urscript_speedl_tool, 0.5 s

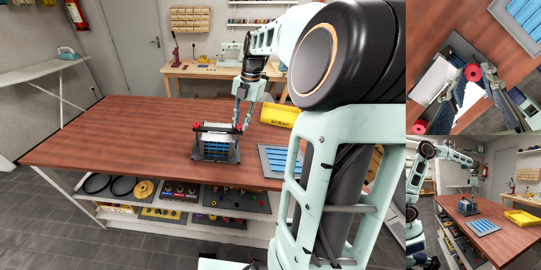R 155 356 500, -1 100 0, 77 1 -64, 29. Base. Head 6 40. Camera 519, 0 64 77, 100 0 0

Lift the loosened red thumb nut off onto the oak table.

speedl(in_tool([-0.010, 0.021, -0.034, 0.00, -0.01, 0.22]), a=5)
rq_move(219)
set_base([0.000, 0.000, 0.000])
set_head([0.00, 0.00])
